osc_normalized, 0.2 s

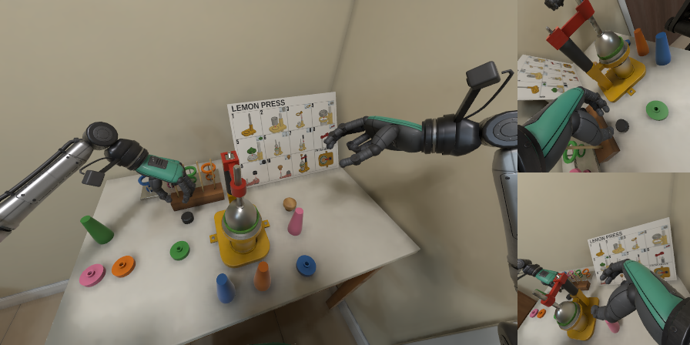R 451 -200 293, -6 83 -56, 100 7 -1, 53, tips 15 13 125, 23 80 125, 6 80 125, -10 40 66, -21 39 59. L 500 189 114, -1 1 -100, -7 100 1, 28, tips 15 -25 125, 24 -68 125, 6 -68 125, -10 -40 66, -21 -39 60. Base. Camera 150 -7 524, 73 -7 -68, -8 -100 1

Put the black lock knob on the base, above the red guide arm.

[0.000, 0.000, 0.000, 0.000, 0.000, 0.000, -0.09, 0.000, 0.000, 0.000, 0.000, 0.000, 0.000, 0.000, 0.000, 0.000, 0.000, 0.000, 0.000, 0.000, 0.000, 0.000, -0.004, -0.013, -0.042, 0.000, 0.000, 0.000, 0.24, 0.001, 0.038, -0.006, 0.000, -0.044, 0.000, 0.000, -0.038, 0.001, 0.000, 0.000, 0.000, 0.000, 0.000, 0.000, 0.000, 0.000, 0.000]
